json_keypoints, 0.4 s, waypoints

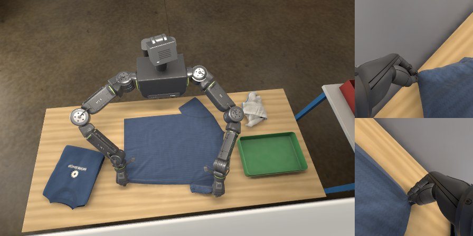R 565 -279 30, 5 0 -100, 100 -1 5, 0, tips 11 32 105, 19 42 105, 5 43 106, -11 38 102, -23 40 92. L 696 230 70, 15 -2 -99, -97 18 -15, 0, tips 11 -36 104, 19 -44 106, 3 -37 104, -11 -38 102, -24 -40 92. Base. Camera 798 -9 1320, -44 6 -90, 12 99 1
{"right": {"points": [559.5, -278.8, 149.4, 555.5, -278.8, 29.1, 575.4, -279.1, 30.1], "thumb": [10.6, 32.5, 104.8], "index": [18.7, 41.8, 105.4], "middle": [4.7, 43.3, 106.2], "ring": [-10.6, 38.3, 102.0], "little": [-22.8, 40.1, 91.6]}, "left": {"points": [677.9, 233.0, 189.0, 686.5, 231.9, 68.9, 705.9, 228.2, 72.0], "thumb": [11.0, -36.0, 103.7], "index": [18.6, -43.7, 106.0], "middle": [3.4, -36.9, 103.5], "ring": [-10.6, -38.2, 102.2], "little": [-23.5, -39.8, 91.7]}, "base": [0.0, 0.0, 0.000]}

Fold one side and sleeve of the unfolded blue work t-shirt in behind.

{"right": {"points": [539.6, -278.2, 162.1, 543.9, -278.6, 41.8, 563.8, -278.9, 44.2], "thumb": [18.3, 72.4, 79.6], "index": [14.4, 19.3, 93.0], "middle": [4.0, 30.2, 99.1], "ring": [-10.6, 38.3, 101.8], "little": [-23.1, 40.3, 91.6]}, "left": {"points": [631.6, 237.1, 234.9, 641.2, 235.1, 114.9, 660.6, 231.5, 118.2], "thumb": [18.8, -71.1, 80.3], "index": [14.9, -18.7, 92.7], "middle": [4.5, -30.1, 99.2], "ring": [-10.6, -38.4, 102.3], "little": [-23.4, -39.7, 91.7]}, "base": [0.2, 0.0, 0.000]}
